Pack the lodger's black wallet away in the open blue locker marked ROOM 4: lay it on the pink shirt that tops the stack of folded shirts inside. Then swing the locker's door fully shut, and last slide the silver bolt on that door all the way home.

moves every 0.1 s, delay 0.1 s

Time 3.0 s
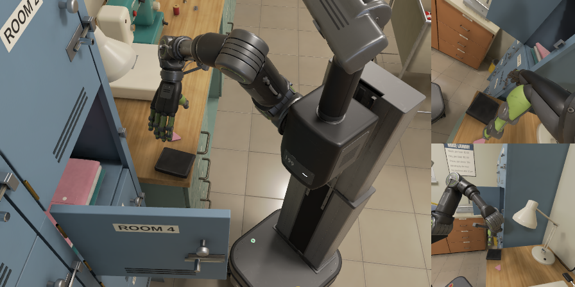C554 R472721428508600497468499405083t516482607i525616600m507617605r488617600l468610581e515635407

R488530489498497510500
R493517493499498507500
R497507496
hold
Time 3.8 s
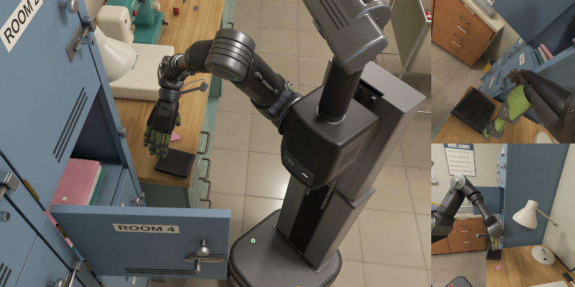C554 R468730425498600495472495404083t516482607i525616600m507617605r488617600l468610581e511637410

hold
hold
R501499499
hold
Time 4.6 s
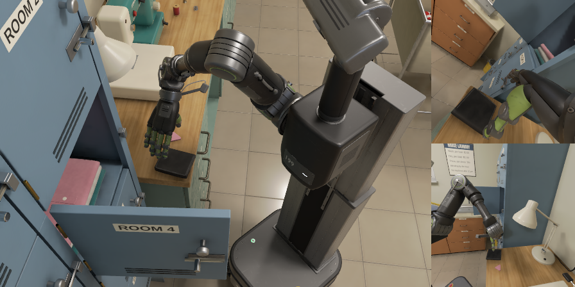C554 R469733424498600495472495404083t516484607i525614601m507616606r488616601l468609582e510637410

R505545498t500507503i500498501m500498501r500498501
R505544499t500517504i500494503m500496502
R503538499t500501500i500499500m500499500e477518518
R502531499t500506501i500498501m500498500
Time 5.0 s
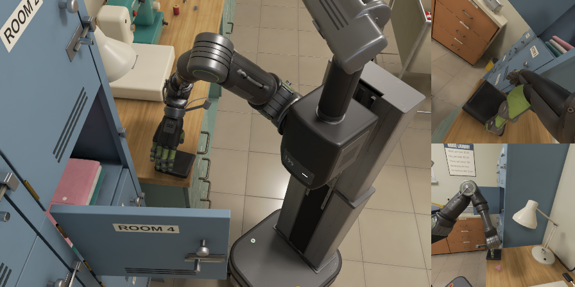C554 R470750424499600495472495404083t516495611i525610603m507612608r488614603l468608583e500643415

R502524499t500490496i500503499m500502499
R501512500i500502500m500502500
R501504499
hold
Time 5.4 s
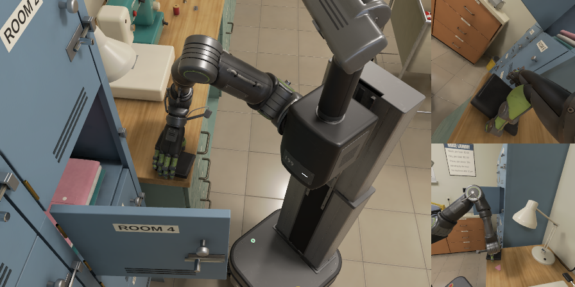C554 R471758424499600495472495404083t516489608i525612603m507614607r488613603l468608583e494648420

hold
R501499500
Rt500504503i500494504m500494504r500494504l501496504
hold
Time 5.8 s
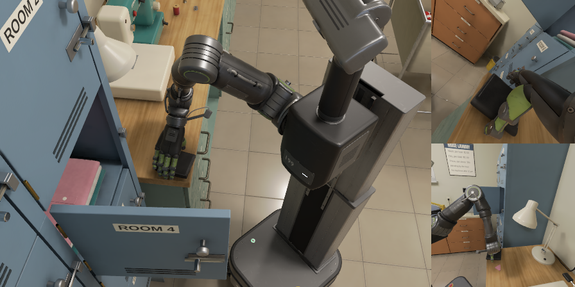C554 R471758424498600495472495404083t516487608i525611603m507613608r489613604l468607584e494648420

Ri500493504r500494504l501496503
Rt500501499i500492504m500494503r500493504l501496503
Rt500499498i500493503m500494503r500493504l501496503
Rm500494503r500493503l501496503
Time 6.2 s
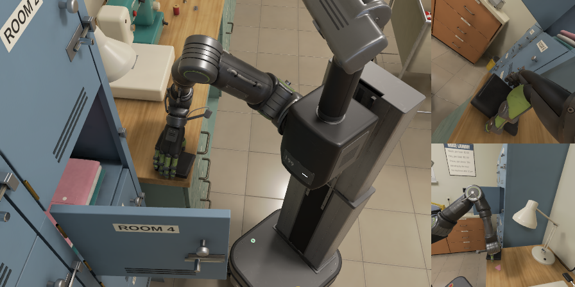C554 R471758424498600495472495404083t516491609i525603608m507607612r489606608l470602588e494648420

Rt500502502i500496502m500495502r500494502l501495503
Rt500504503i500502500m500495501l501495503
Rm500495500r500498501
Rt500505503m500496500r500494501
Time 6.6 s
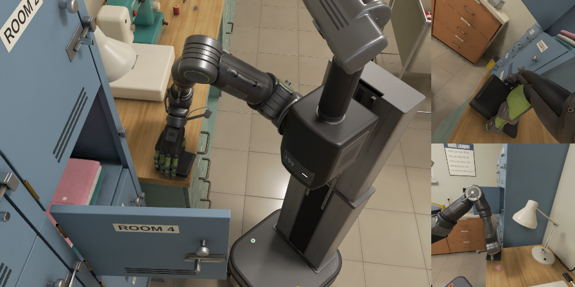C554 R471758424498600495472495404083t516492610i525601609m506600615r489599611l471597591e494648420

Rt500501500m500496500r500496501
Rt500507501i500496501m500499500r500499500l500497502
Rt500517502i500493503m500498501r500499500
Rt500526502i500489503m500496501r500498501
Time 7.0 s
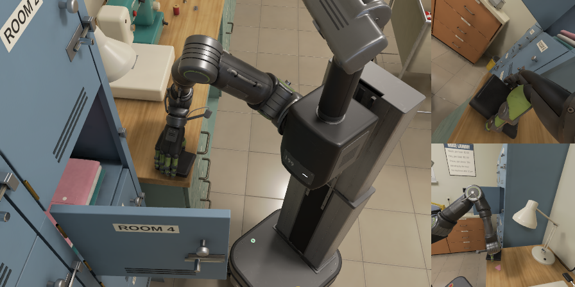C554 R471758424498600495472495404083t516493611i525599610m506598614r488598611l471594593e494648420

Rm500493501r500495501
Rt500522501i499489503m500491501r500494502
Ri499488503
hold
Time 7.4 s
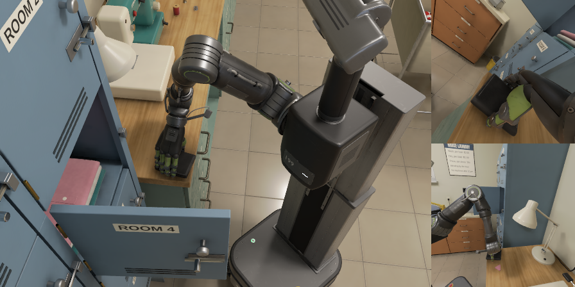C554 R471758424498600495472495404083t516498612i525599610m506598615r488599611l471593594e494648420

hold
hold
hold
hold
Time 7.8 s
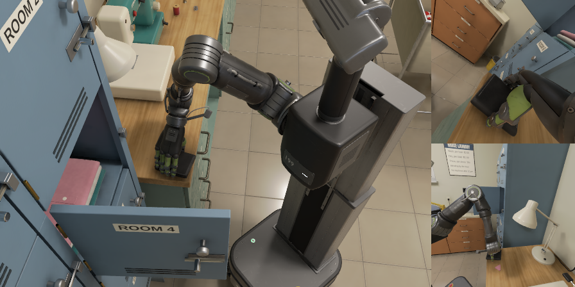C554 R471758424498600495472495404083t516498612i525598610m506598615r488598611l471593594e494648420

R501501499
hold
hold
hold
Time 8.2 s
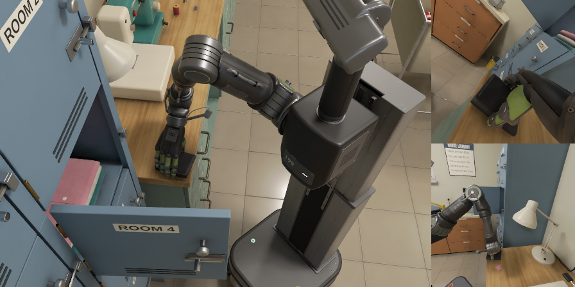C554 R471758424498600495472495404083t516498612i525598610m506598615r488598611l471593594e494648420

Re501498510
Re503495518
R501500500e505493521
R501492500e507492506
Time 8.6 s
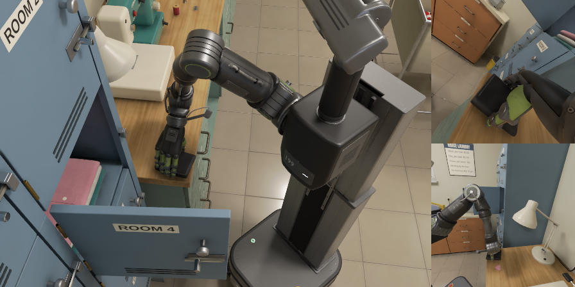C554 R471758424498600495472495404083t516498612i525598610m506598615r488598611l471593594e495647423

R501481499e511489492
R504470489497499499500
R508466478495497497500
R513475464491496495500
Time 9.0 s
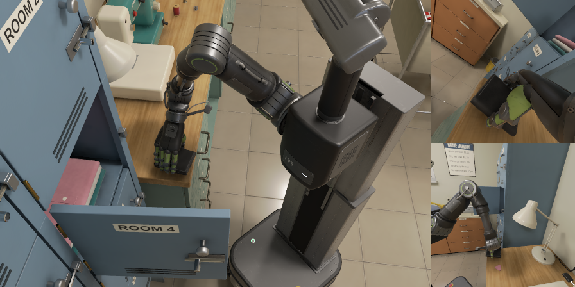C554 R472751422499600493473493404083t516498612i525598610m506598615r488598611l471593594e500642422

R516488453488495494500
R516497446488496494500
R512500443491497496500e503498498
R507500441494500498500
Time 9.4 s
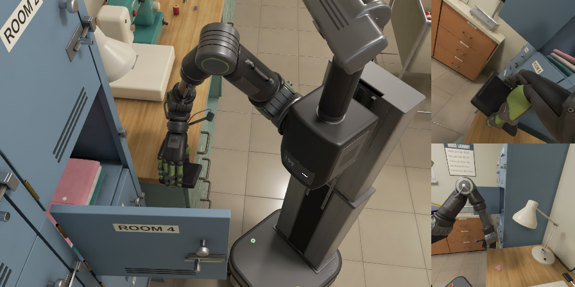C554 R478746400509597478477481404083t516498612i525598610m506598615r488598611l471593594e505639417

R504500440496502500500
R501500440498504501500
R500501440499505502500
R498499440500506502500t499520501r501495501
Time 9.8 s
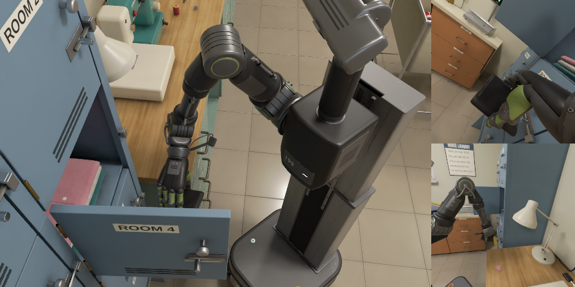C554 R479746380508596475475478406083t516498612i525598610m506598615r488598611l471593594e507638414

R497497439500507502500
R494490443502510501500
R492483447504514500500
R489475460507517499500e525488496
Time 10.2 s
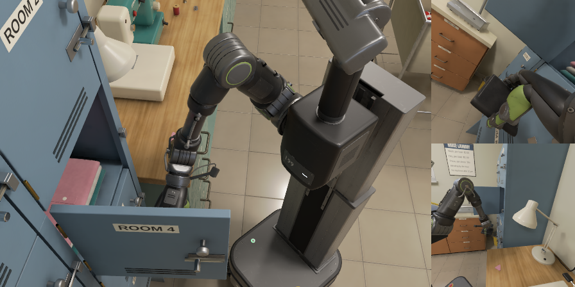C554 R478745357504597477465480409083t515497612i525598610m506598615r489598611l471593594e511638407

R488470473508518497500e518486513
R488467487508518496500e505487532
R487466496508517495500e486496553
R486466500508517496500t501520501r500495501e471507563
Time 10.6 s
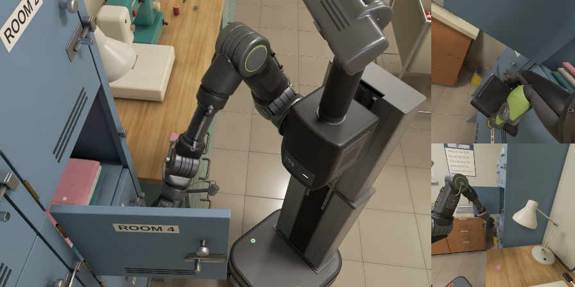C554 R474734347504599487443491418083t515497612i525598611m506597615r489598611l471593594e517633411

R483464501509518496500
R484465502509518496500
R487466501510517495500
R489467500509517495500
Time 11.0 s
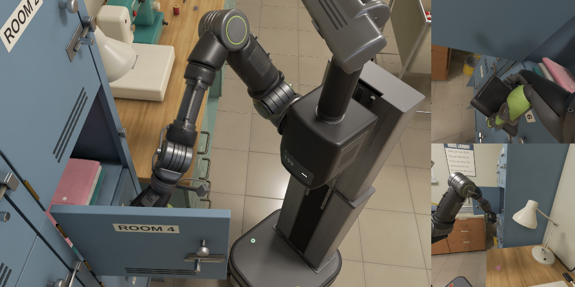C554 R467720348508600497425504434083t515497612i525598611m506597615r488598611l471593594e508636430

R488468501509517496500
R486468503507518498500
R486468503506519501500
R486470504503519505500e513493487
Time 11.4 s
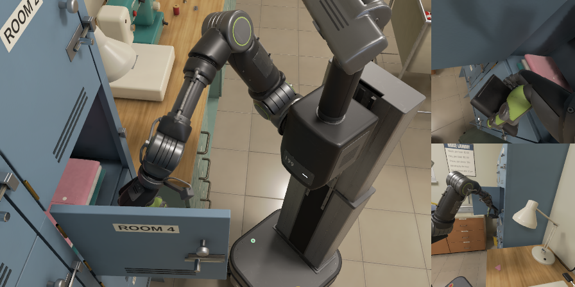C554 R462707349513599505412514455083t515497612i525598611m506597615r488597611l471593594e509635428

R486473504502518508500
R486477505500517510500t502520501r500494501
R486479506499516511500
R487480506498515513500
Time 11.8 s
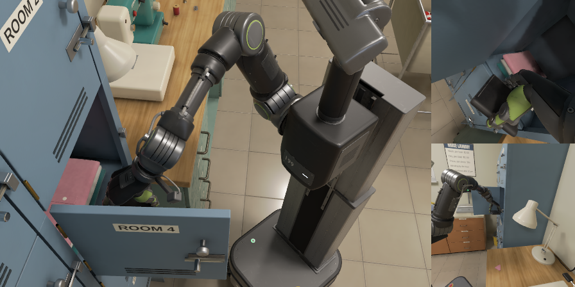C554 R455697351504600504402505479083t516497612i525598611m506597615r488597611l471593594e515632423

R488482506498515513500
R488482505498515513500
R489483504499514512500
R491486503499511510500
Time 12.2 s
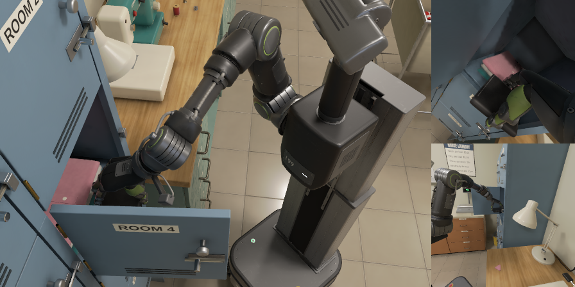C554 R449690353488599502401488499083t517497612i525598611m506597615r488597611l471593594e523629417

R494490502499508507500t499520501r501494501
R497494502500505504500
hold
hold
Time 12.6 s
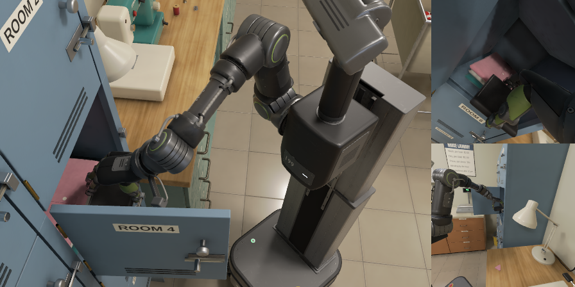C554 R447687354479598502403479510083t517497612i525598611m506597615r489596611l471593594e528629413

hold
R490501501
R477502502
R461503503e472510496
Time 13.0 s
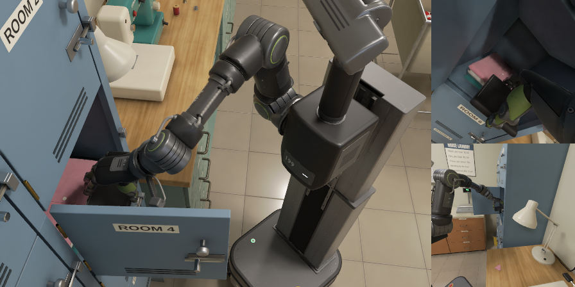C554 R444687354479598503403479510083t516497612i525598611m506597615r489596611l471593594e527629412

R451504504
R445505505
R445505506
R454507505t498520501
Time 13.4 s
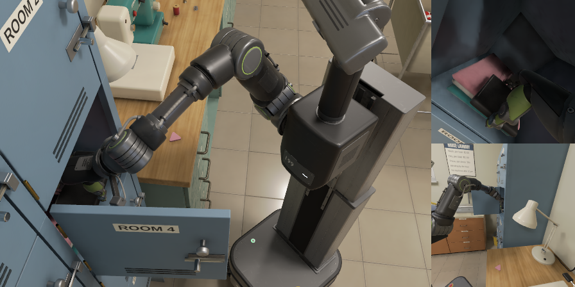C554 R425689355480598503403480510083t516497612i525598611m506597615r489596611l471593594e515635410

R464509504
R476510502
R485508501
R493504500
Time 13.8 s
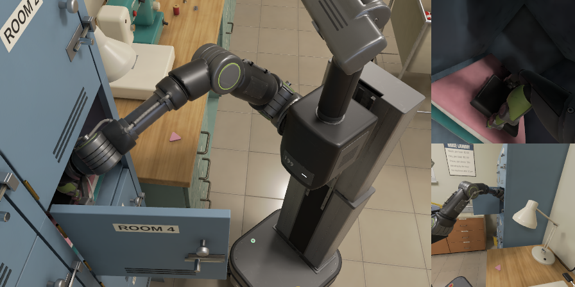C554 R411693357480598503403480510083t515497612i525597611m506597615r489597611l471593594e504643407

hold
hold
hold
R502499500t500510501i500495501m500496500r500496501
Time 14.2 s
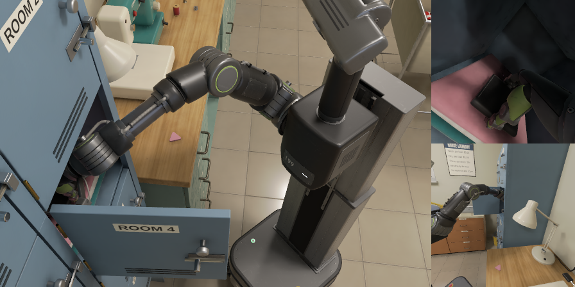C554 R409694357479598502403479510083t515497612i525597611m506597615r489597611l471593594e503644406

R503498500t499500500i500501500m500499500r500499500
R504497500t500499500m500501500r500501500l500501500
Rt500498500i500501500m500502501l500502499
R503497499t500499500i500501500r500502500
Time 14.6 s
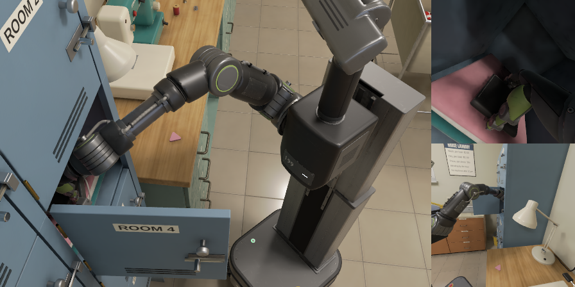C554 R410694357479598503403479510083t515494612i525599610m506599615r489598610l471593593e503644406

Rt500499500i500502500m500502500r500500501l500503499
Rt500494497i500508496m500508496r500510496l498510494
Rt501491495i500514493m500511494r500515492l497514490
Rt501490495i500515491m500513492r500516490
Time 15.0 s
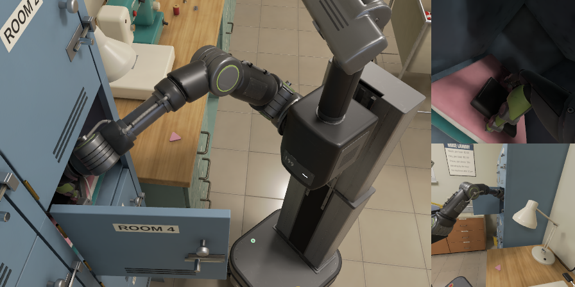C554 R410693357479598503403479510083t515491611i525602609m506603613r489603609l470599590e503644406

R502499500t501493497i500512492m500512493r500510493
Ri500507494m500508495r500505496l499504496
Ri500504496
Ri500503496
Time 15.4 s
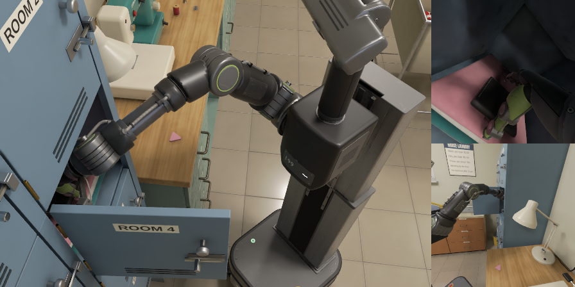C554 R410693357479598503403479510083t516482607i525613603m506617606r488616601l468608583e503644406

Rl500502498
hold
Ri500501499
R506498499t501505501i500492505m500495504r500496503l501495505
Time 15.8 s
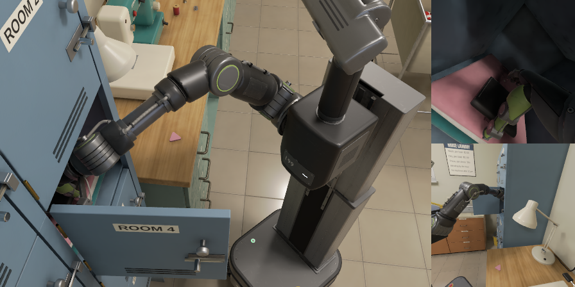C554 R410693357479598503403479510083t516482607i525615600m506617605r488617600l468610581e503644406

R516496498500500501500t501511504i500487508m500489507r500490507l503489509
R529493496500500502500t500512505i500486508m500487508r500488508l503489509
R544492495500500502500t500510504i500488506m500486506r500487507l502490507e528477507
R554493493500500502500i500490504m500487503r500486505l502491505
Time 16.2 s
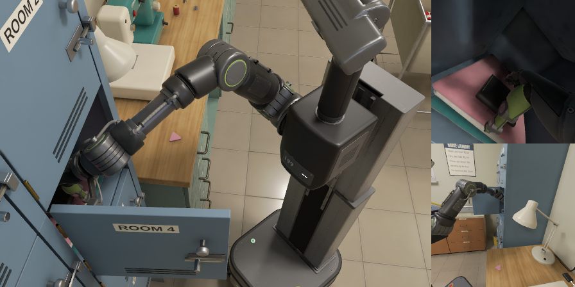C554 R419692356477597502403477510083t516493611i525602608m506605613r489606608l470599590e510638407

R560494493t500502501i500491504m500488502r500487503l501491505
R560493493501499502500i500493502m500489500
R560488493502497502500t500504501m500488500r500491501
R556483493504495502500t500510501i500497501m500489500r500489500l501494502e521488525
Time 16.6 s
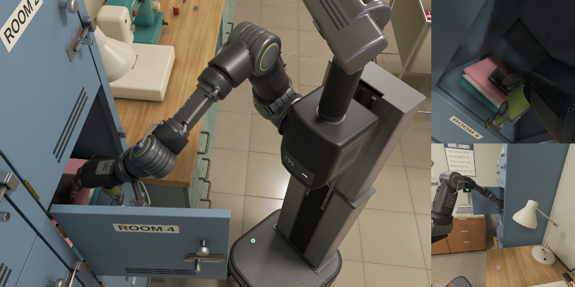C554 R442689353474596503404474508079t516496612i524592612m506590614r489592611l471591594e527630410

R547476494505492502500t500512501m500488500r500488500l501490503e490495542
R537469494505489503500t500511500m500488500r500489500e473502547
R531462495506486503500t500512500i500495501m500488500r500488500l500494502e472506541
R530456495507484504500t500512500i500490501m500488500r500488500l500495502e477508534
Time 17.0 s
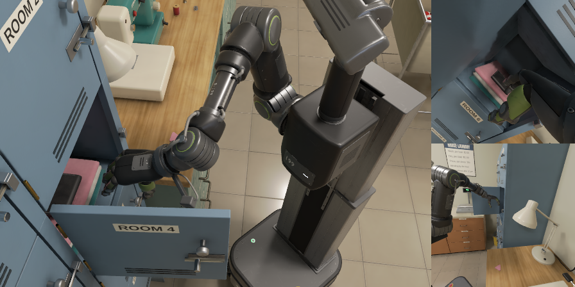C554 R457680352470595505405470495061t516508613i524591612m506578614r489580611l472582597e524628422

R531452495508483505500t500513500i500489501m500488500r500488500l500494502e482508527
R531451494509482505500t500511500i500490501m500489500r500488500l500491502e484509520
R531451494509482505500t500511500m500494500r500494500l500490501e484509513
R529453495509482505500t500511500i500493501m500495500r500494500l500488501e484509507
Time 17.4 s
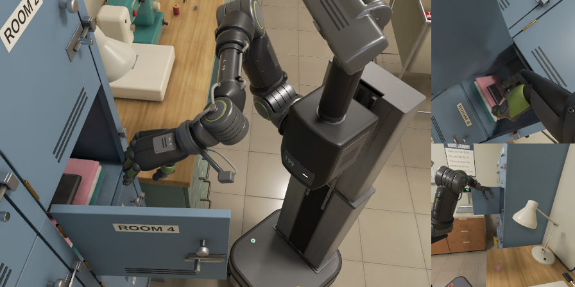C554 R469661350461592508411465469035t516521613i524580614m506564615r489566612l472574599e516631434

R528454493509483505500t500511500i500490500m500498500e485507500
R527456489509483505500t500511500i500489500l500498500e487506492
R526459481508482505500t500510500i500490499l500497500e489505482
R523463474508482505500t500505500i500491499e496501476
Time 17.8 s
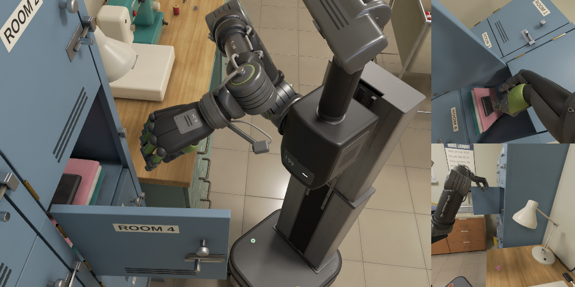C554 R481641346452587507426464443014t516535614i524568613m506562615r489561612l472565600e510635432

R519467465508482506500i500502500e504496470
R516471459508483507500t501512496i500498500m500496499e511494466
R515474453508483507500t500502500m500499500e514496460
R514477449508483507500t500505498i500497499m500499499
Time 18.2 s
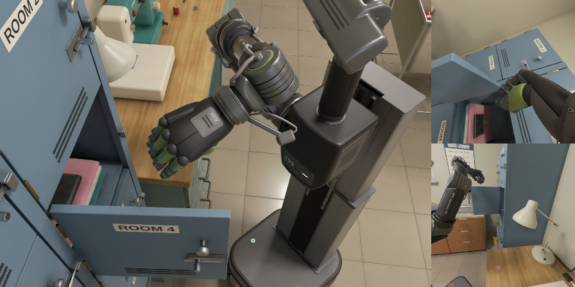C554 R487630334444583505443466425005t517541612i524564613m506560614r489561612l472563600e512633422

R512488445506486505500t500496501i501500500m500502500
R510502443504490504500t500497501i500499500r500501500l501501500
R508515443l501500500
R506524445500498502500i500498500
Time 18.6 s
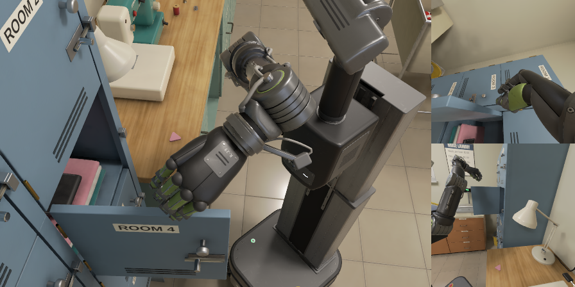C554 R491627312439579502458470414006t516540613i525563613m506561614r489562612l472563599e520634404

R504532459
R504539477r500499500e491509493
R501538500
R500534518500499500500
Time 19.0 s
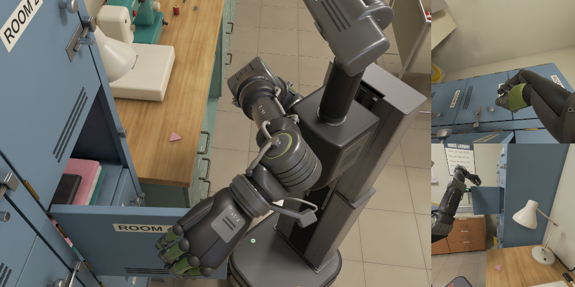C554 R493640298438578502459470414006t516539613i525561612m506561614r489562612l473563599e523640392

R498526530501499501500
R498520534503499501500
R496513535504499502500
R496508535505499502500e485497532
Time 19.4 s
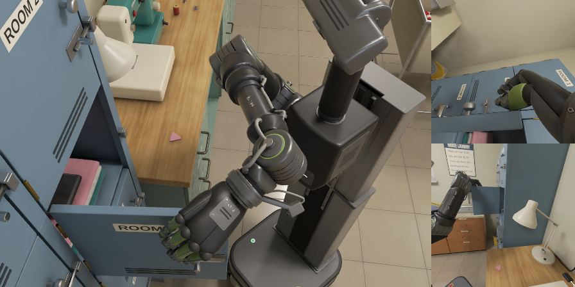C554 R492650309437577502461470413006t516539613i525561612m506561614r489561612l473563599e514637405

R494504536506499502500
R493504536506499502500
R492505535507498503500
R491506533507498503500
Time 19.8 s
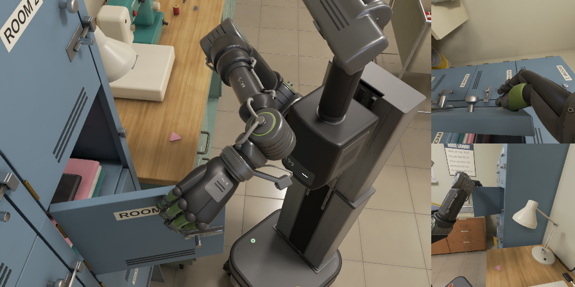C554 R488653325433574507464476410006t516539613i525561612m506561614r489561612l473563599e508636421

R488507530508498504500
R485510528509498504500e490508523
R482512525510498505500e489509519
R481513523511498505500e490509517
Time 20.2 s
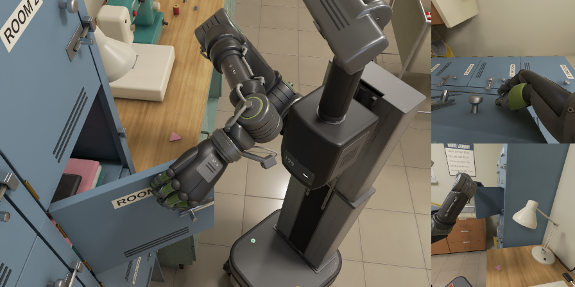C554 R483656336429570511468483407006t516539613i525561612m506561614r489561612l473563599e505638428

R481513520511498505500
R482514518510498505500
R483515516509498505500
R484516514509497505500
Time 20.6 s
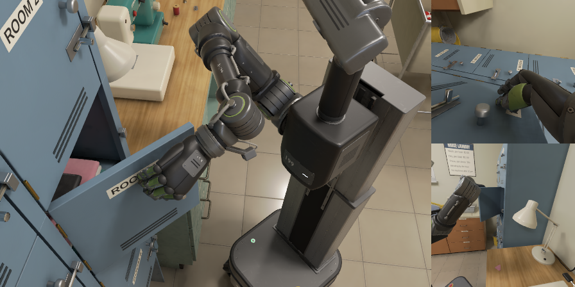C554 R474662345423561519472495404006t516539613i525561612m506561614r489561612l473563599e501642436

R484517513509497505500
R485518512509498504500
R487519511508498504500
R488519510508498504500
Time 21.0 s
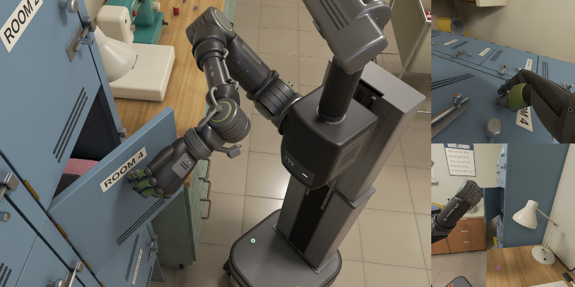C554 R467669350419554523476505403006t516539613i525561612m506561614r489561612l473563599e499645440

R488519509507498504500e493510506
R488519508507498504500
R488520508507498504500
R489519508507498504500
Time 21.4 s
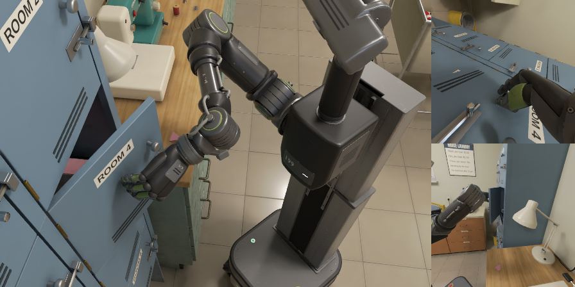C554 R462676353416548525478512403006t516539613i525561612m506561614r489561612l473563599e497648442

R489517508506499503500
R489515507506499503500
R489512507505499502500
R489510506504499502500
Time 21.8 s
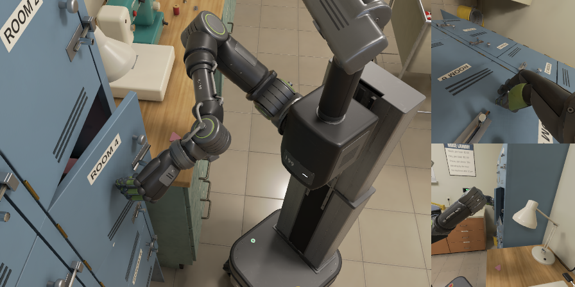C554 R457682356413542527479519404006t516539613i525561612m506561614r489561612l473563599e495650444

R489507506503499502500
R489506505503499502500
R489504504
R490503504501500501500
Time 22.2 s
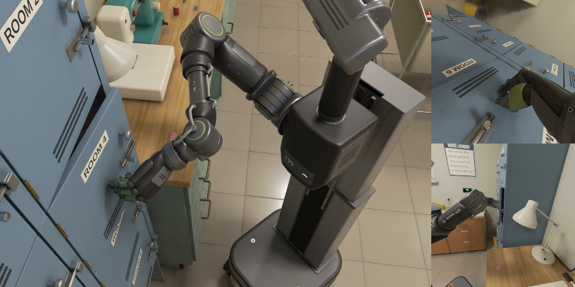C554 R452685359412538528480523405006t516539613i525561612m506561614r489561612l473563599e494652446

R490502504501500500500
R490501503501500500500
R491500502
R492500502
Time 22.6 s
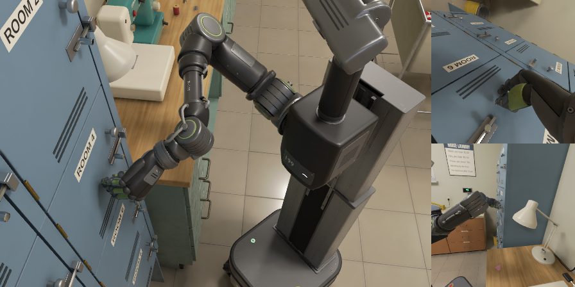C554 R448686360412538528480524405006t516539613i525561612m506561614r489560611l473563599e494654448

R493499502r500501500
R493499502r500502500
Re498504501
Rr499503501
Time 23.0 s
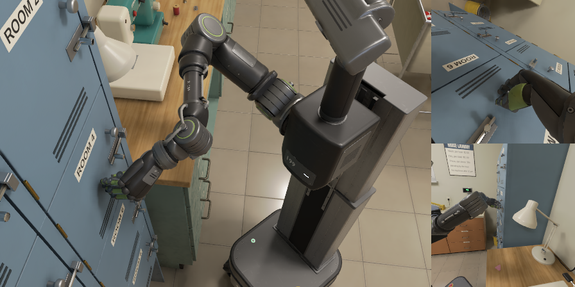C554 R448686360411537528481524405006t516539613i525561612m506561614r489560611l473563599e494654448

R494500502500501500500
hold
R496500502t500504500i500498499m500497500r499499501l500497500
R504500503t500505500i500497499m500496500r500497501l500496500
